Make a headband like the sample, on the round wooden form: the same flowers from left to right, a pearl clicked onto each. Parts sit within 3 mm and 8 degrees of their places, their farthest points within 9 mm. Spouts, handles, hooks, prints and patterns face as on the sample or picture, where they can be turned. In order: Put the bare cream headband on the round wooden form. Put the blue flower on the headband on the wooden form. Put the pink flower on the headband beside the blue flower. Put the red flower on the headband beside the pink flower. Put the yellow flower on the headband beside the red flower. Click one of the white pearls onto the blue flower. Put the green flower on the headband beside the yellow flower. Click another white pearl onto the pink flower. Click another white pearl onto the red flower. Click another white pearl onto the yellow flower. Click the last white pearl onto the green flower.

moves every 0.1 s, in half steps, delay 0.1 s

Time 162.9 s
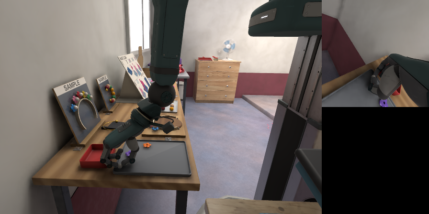C519 R473582350492600497407491465001t517534606i519556608m506543573e518446371

Rm500500497
hold
hold
R500490500
R501478502
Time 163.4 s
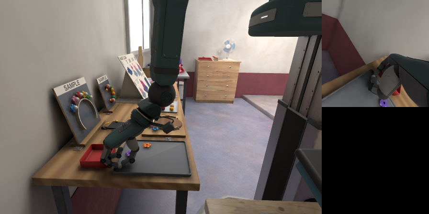C519 R473582350492600497407491465001t517534606i518556608m506543569e518446371

R504460514500502500500
R510450533500506500500
R516462563500512500500
R525486587502516499500
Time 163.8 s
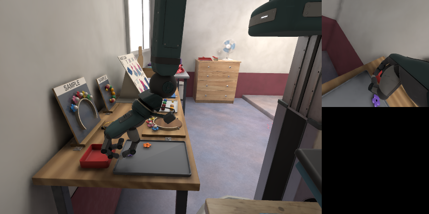C519 R474575353492600497406491467001t517534606i518556608m506543569e518438373

R529498601501520497500
R528500604501522497500
R528500604501522497500
R528500604501522497500
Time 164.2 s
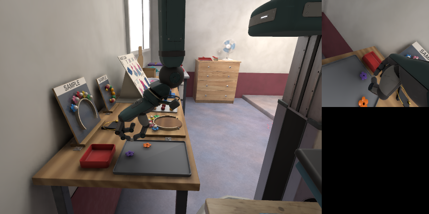C519 R479573372492600498402492480001t517534606i518556608m506543569e515435384

R528500605501524497500
R528500605501526497500
R529500607501526497500
R528500605502526499500
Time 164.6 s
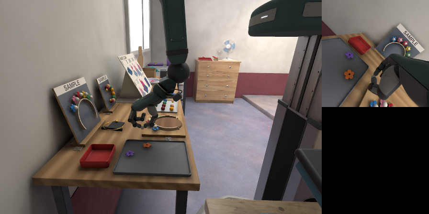C519 R485573394494600499400494497001t517534606i518556608m506543569e514434398

R528502605502528499500
R530502605502528499500
R530502605502528499500
R529502601500526500500
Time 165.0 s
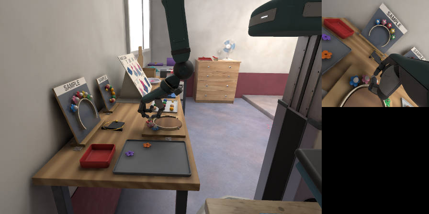C519 R492573415495600501402495517001t517534606i518556608m506543569e515434415

R522504582500522500500
R517504558500516500500
R510504533
R504502514502502499500
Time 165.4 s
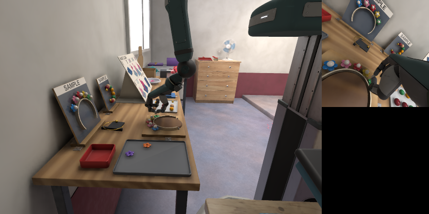C519 R496574432495600501406495533001t517534606i518556608m506543569e518435428

hold
hold
hold
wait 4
R500504500
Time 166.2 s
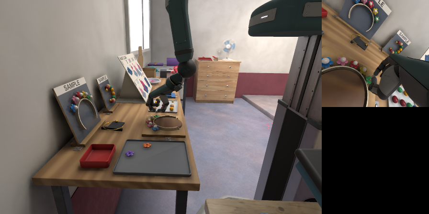C519 R497574433495600502406495533001t517534606i518556608m506543569e518435430

R501510502
R501512502
R500512500
R500510500
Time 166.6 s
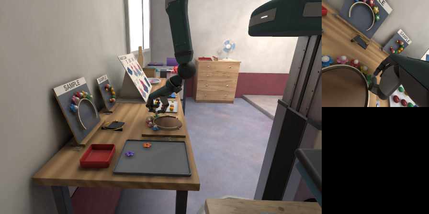C519 R497576434495600502406495533001t517534606i518556608m506543569e518437430

R500508500
hold
R500502500
hold
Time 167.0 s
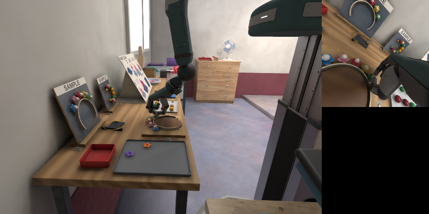C519 R497577434495600502406495533001t517534606i518556608m506543569e518439430

hold
R503502501t500504498i501495497
R505504502500502500500t501510495i502490494
R504510500t502517490i504484489m500501498
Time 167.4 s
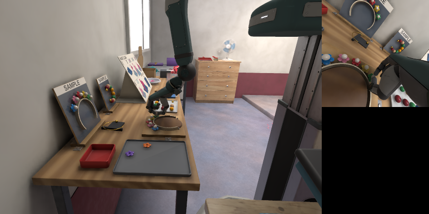C519 R497578434495600502406495534001t517534606i519556608m506543569e518439430

R502518499t503521487i505481486m500500497
R502524499m500500497
R502528499m500500497
hold
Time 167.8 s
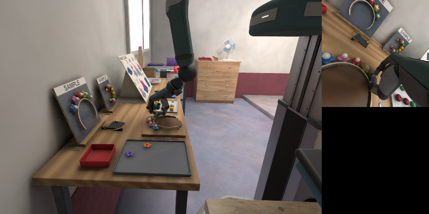C519 R497578434494600502406494534001t518534605i519557607m506544566e518440430

R500524500m500501498
R500512500
R500498500
R502498499
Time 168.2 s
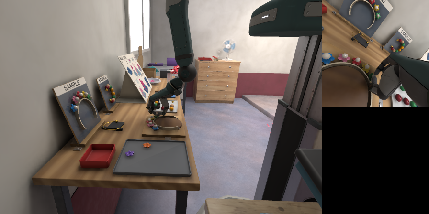C519 R497578434495600502406494534001t518535606i519557607m506545564e518440430

R503500501
R503500501
hold
Rt502517490i503485490m500500499
Rt500506497i501494497m500500499
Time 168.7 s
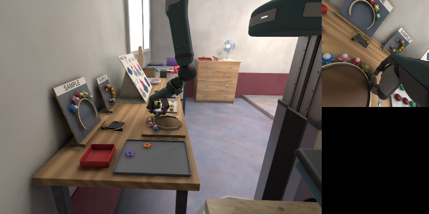C519 R497578434495600502406495534001t518534606i519556608m506545563e518439430

Rt500499500i500501500m500500501
Rt500496500i499503500m500500501
Rt500494500i499506500
Rt500497500i499506500m500500502
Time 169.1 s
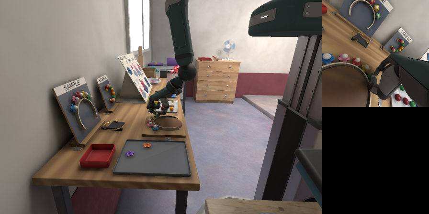C519 R497578434495600502406495534002t518533606i518557608m506545564e518439430

Rm500499505
Rm500499507
Rm500499507
Rm500500505
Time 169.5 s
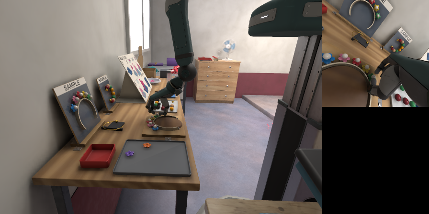C519 R497578434495600502406495534008t517530606i518563608m506544568e518439430

Rm500500502
Rm500500502
hold
R500498500t499494500i499506500
R500490500t498487501i498514499
R500476500
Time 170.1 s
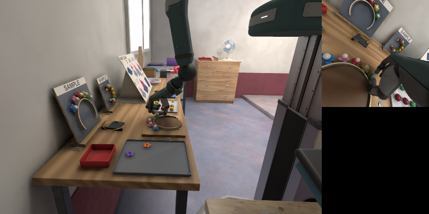C519 R497578434495600502406495534009t517529606i518564608m506543574e518439430

R504450498t498491501
R513426494t499496500
R536414487i500501500
R554418479t501500499
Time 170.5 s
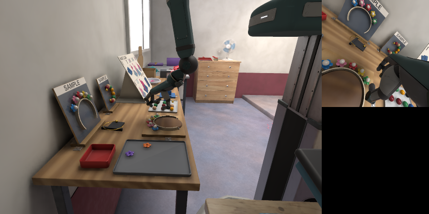C519 R498568433495600502406495534028t515517607i516577607m506543574e519429430

R554434479
R541454484
R524478490
R507494497
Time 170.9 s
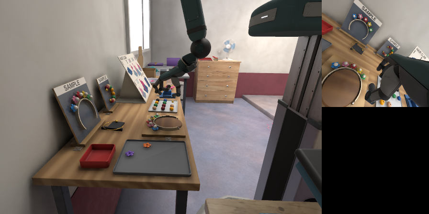C519 R509554429495600502406494534028t516517607i516577607m506543574e523416428

hold
R500500500
hold
R500500500500500500500
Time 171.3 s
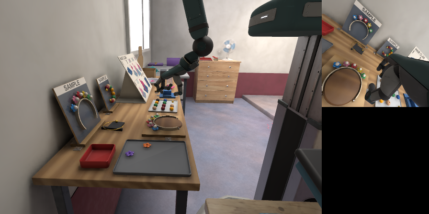C519 R510553429495600502406495534028t516517607i516577607m506543574e523416428

hold
hold
hold
hold
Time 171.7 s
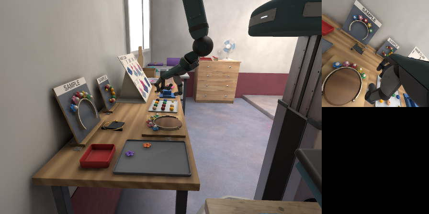C519 R510553429495600502406495534028t516517607i516577607m506543574e523416428

hold
hold
hold
hold
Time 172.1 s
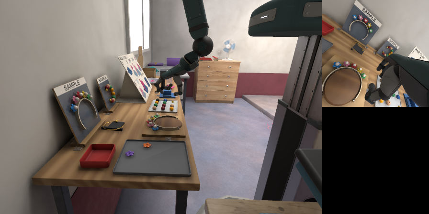C519 R510553429495600502406495534028t516517607i516577607m506543574e523416428

done
